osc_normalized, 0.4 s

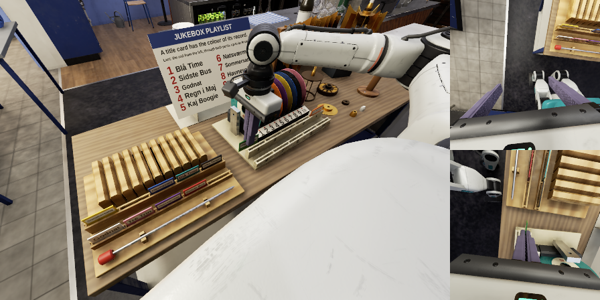R 374 -356 910, 0 1 -100, 99 -14 0, 2. L 270 280 1062, 0 0 -100, 12 -99 0, 128. Base. Head -41 49. Camera 129 -51 1300, 50 -43 -75, -65 -76 0

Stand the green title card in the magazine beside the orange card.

[-0.022, -0.572, 0.012, -0.006, -0.005, 0.023, 1.00, 0.000, 0.000, 0.000, 0.000, 0.000, 0.000, -1.00, 0.000, 0.000, 0.000, 0.000, 0.000]
